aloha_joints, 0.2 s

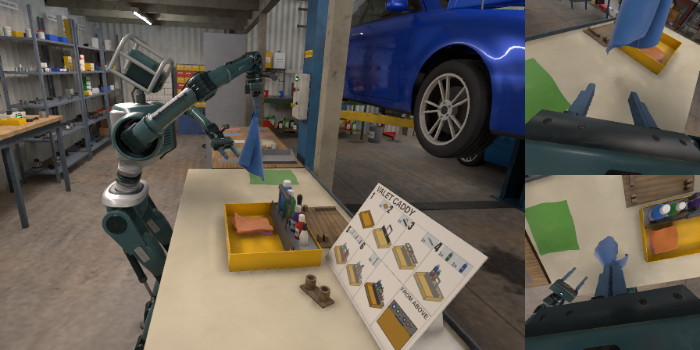R joints 129 12 -101 58 119 -103 46, 519 -78 420, 13 0 -99, 0 -100 0, 3. L joints 111 68 -126 132 -116 13 -157, 426 116 169, 47 -73 -50, -84 -55 1, 60. Torso joints 407. Base. Camera 306 -1448 588, 17 93 -31, 99 -16 4
[1.932, 1.181, -2.207, 2.296, -2.029, 0.227, -2.735, 0.55, 2.253, 0.214, -1.763, 1.016, 2.071, -1.798, 0.807, 0.03, 0.407, 0.000, 0.000, 0.000]

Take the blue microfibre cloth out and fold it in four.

[1.932, 1.181, -2.206, 2.296, -2.029, 0.228, -2.734, 0.55, 2.253, 0.214, -1.763, 1.016, 2.071, -1.799, 0.807, 0.00, 0.407, 0.000, 0.000, 0.000]
